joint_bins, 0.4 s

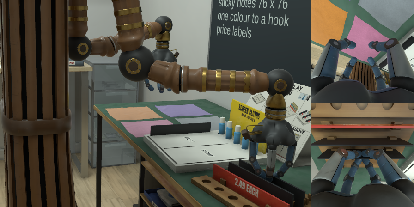R joints -5 5 34 87 -2 -91 -84, 522 -456 61, 1 0 -100, 58 81 1, 8, tips 0 -16 177, 13 -2 178, -1 12 178, -12 1 178. L joints 9 -6 4 115 0 -108 152, 470 330 178, 0 0 -100, 97 -26 0, 60, tips 0 40 179, 40 0 179, 0 -40 179, -40 0 179. Torso joints 642. Base. Camera -239 -1459 548, 35 91 -23, 94 -35 4

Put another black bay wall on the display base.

128 128 128 131 128 126 128 0 128 128 128 128 129 128 128 128 128 128 127 128 128 128 128 128 128 128 128 79 128 128 128 128 128 128 128 128 128 128 128 128 128 128 128 128
